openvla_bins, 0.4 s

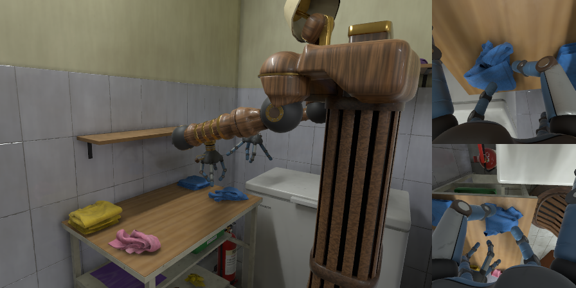R 215 97 1636, -15 98 15, 17 17 -97, 50, tips 0 -35 179, 146 0 158, 0 35 179, -145 0 158. L -10 209 1530, 12 97 20, -99 10 9, 50, tips 0 35 179, 146 0 158, 0 -35 179, -145 0 158. Base. Camera 592, 3 -98 -17

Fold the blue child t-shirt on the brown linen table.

128 128 128 128 128 128 65 128 128 128 128 128 128 128 128 128 128 128 128 139 157 140 116 167 114 64 128 128 128 128 128 128 128 128 128 128 128 128 128 128 128
